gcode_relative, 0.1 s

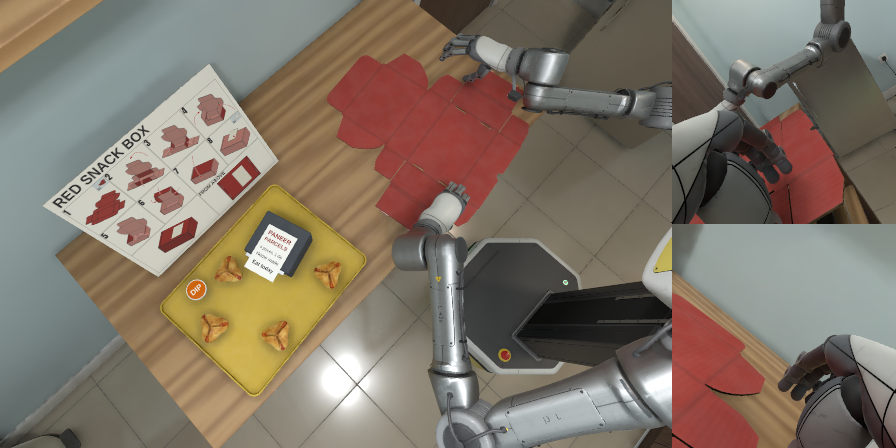R 708 -153 37, 47 9 -88, 86 18 48, 74, tips 11 6 134, 25 97 136, 6 96 135, -11 97 131. L 450 171 28, 3 -40 -92, -14 91 -40, 53, tips 13 -18 134, 25 -88 136, 6 -87 135, -11 -88 131. Base. Camera 460 568 939, 18 -18 -97, -71 -71 0

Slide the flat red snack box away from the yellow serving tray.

T1 G91 G1 X0.0 Y0.0 Z0.0 A0.0 B0.0 C0.0 S76.8
T1 M100 (thumb) -0.3 -1.4 -0.4
T2 G91 G1 X-1.2 Y-0.9 Z1.5 A-0.3 B-0.8 C-0.3 S47.7
T2 M100 (thumb) 0.1 -3.9 -0.4
T2 M100 (index) 0.0 1.7 0.0
T2 M100 (ring) 0.0 1.0 0.0
